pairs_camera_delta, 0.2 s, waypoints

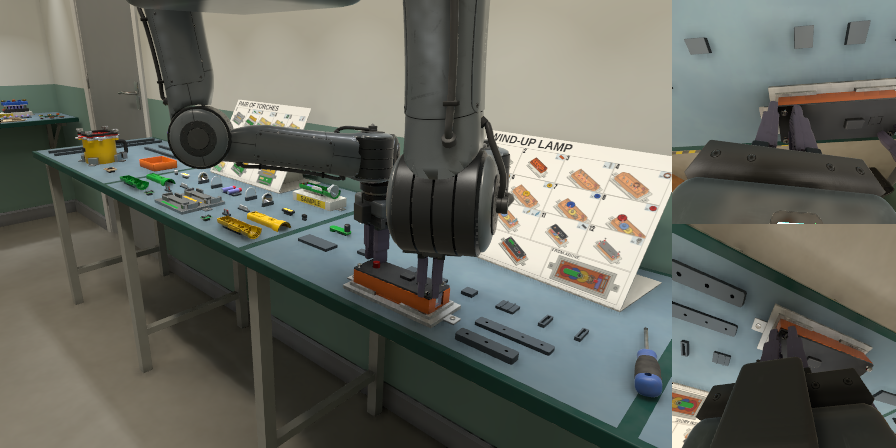R 160 112 838, 0 94 34, -99 -6 16, 13. L 81 62 978, 0 94 33, 51 29 -81, 19. Base. Camera 1245, 0 -94 -34

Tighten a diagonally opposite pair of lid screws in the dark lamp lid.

R: position x=-1 y=-1 z=+0 rotation rx=+0.0 ry=+6.6 rz=+2.4 grip=-13 | L: position x=-3 y=+2 z=+2 rotation rx=+0.2 ry=+0.1 rz=+0.3 grip=+1 | base forward=+0 left=+0 turn_left=+0.0
